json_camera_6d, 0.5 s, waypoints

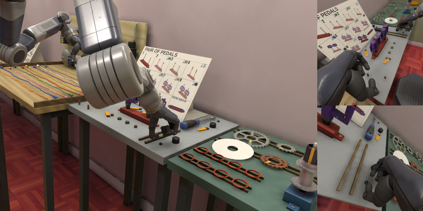R 8 113 880, -9 95 30, 79 -11 60, 9, tips 17 30 106, 18 64 108, 6 43 74, -10 40 66, -21 39 59. L -336 -176 1157, -5 98 -18, -99 -7 -9, 14, tips 18 -27 106, 17 -67 108, 6 -44 74, -10 -40 66, -21 -39 60. Base. Camera 390, 9 -95 -30
{"right": {"position": [0.008, 0.113, 0.880], "rotation": [-0.603, -0.293, 0.742, 0.792, -0.112, 0.600], "gripper": 0.009, "thumb": [0.017, 0.030, 0.106], "index": [0.018, 0.064, 0.108], "middle": [0.006, 0.043, 0.074], "ring": [-0.010, 0.040, 0.066], "little": [-0.021, 0.039, 0.059]}, "left": {"position": [-0.336, -0.176, 1.157], "rotation": [0.096, -0.174, -0.980, -0.994, -0.069, -0.086], "gripper": 0.014, "thumb": [0.018, -0.027, 0.106], "index": [0.017, -0.067, 0.108], "middle": [0.006, -0.044, 0.074], "ring": [-0.010, -0.040, 0.066], "little": [-0.021, -0.039, 0.060]}, "base": [0.000, 0.000, 0.000]}

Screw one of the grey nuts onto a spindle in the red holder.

{"right": {"position": [0.007, 0.135, 0.887], "rotation": [-0.514, -0.300, 0.804, 0.853, -0.081, 0.515], "gripper": 0.004, "thumb": [0.017, 0.034, 0.106], "index": [0.018, 0.060, 0.108], "middle": [0.006, 0.043, 0.074], "ring": [-0.010, 0.040, 0.066], "little": [-0.021, 0.039, 0.059]}, "left": {"position": [-0.336, -0.176, 1.157], "rotation": [0.097, -0.172, -0.980, -0.994, -0.069, -0.087], "gripper": 0.014, "thumb": [0.018, -0.027, 0.106], "index": [0.018, -0.067, 0.108], "middle": [0.006, -0.044, 0.074], "ring": [-0.010, -0.040, 0.066], "little": [-0.021, -0.039, 0.060]}, "base": [0.000, 0.000, 0.000]}
